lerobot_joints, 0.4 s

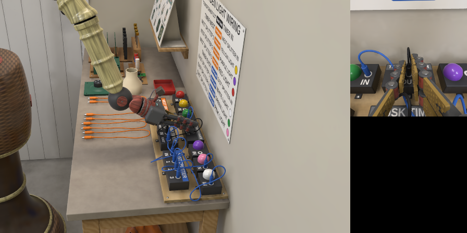R joints 37 40 48 68 144 44 14, 739 -397 78, 89 -17 -42, -17 -98 2, 11. Torso joints 293. Base. Camera 234 -1509 831, 32 80 -51, 94 -34 5
{"j1.pos": 37.3, "j2.pos": 40.1, "j3.pos": 48.4, "j4.pos": 67.5, "j5.pos": 144.4, "j6.pos": 44.4, "j7.pos": 13.5, "grip.pos": 9, "t1.pos": 292.8, "forward.pos": 0.0, "left.pos": 0.0, "turn_left.pos": 0.0}

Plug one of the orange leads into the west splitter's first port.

{"j1.pos": 37.3, "j2.pos": 39.9, "j3.pos": 48.4, "j4.pos": 67.6, "j5.pos": 144.6, "j6.pos": 44.4, "j7.pos": 13.4, "grip.pos": 19, "t1.pos": 292.8, "forward.pos": 0.2, "left.pos": 0.2, "turn_left.pos": 0.0}
